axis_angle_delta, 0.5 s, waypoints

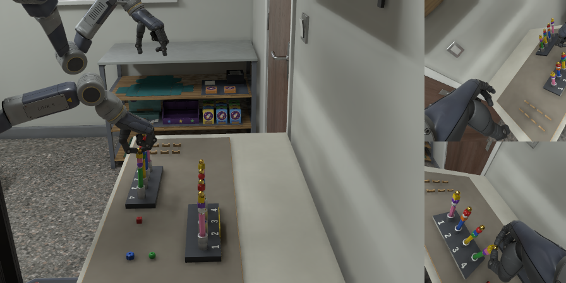R 420 -85 923, 0 0 -100, 90 43 0, 2, tips 18 34 106, 19 57 108, 6 45 62, -10 42 56, -22 42 50. L 420 323 1120, 0 0 -100, -93 37 0, 62, tips 17 -3 124, 19 -97 126, 4 -63 116, -10 -40 66, -22 -39 60. Base. Camera 631 -1271 1462, -1 92 -39, 100 0 -3

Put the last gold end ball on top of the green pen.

right position: 0.0 0.0 0.0; gripper: 0.0; thumb: 0.0 0.2 -0.1; index: 0.0 -0.2 0.0; middle: 0.0 0.0 0.0; ring: 0.0 0.1 0.0; little: 0.0 0.0 0.0
left position: 0.0 0.0 0.0; gripper: 9.6; thumb: -0.2 1.5 -0.1; index: 0.5 -1.0 -0.1; middle: 0.2 -4.3 1.0; ring: 0.0 0.0 0.0; little: 0.0 0.0 0.0
base: 0.0 0.0 0.0
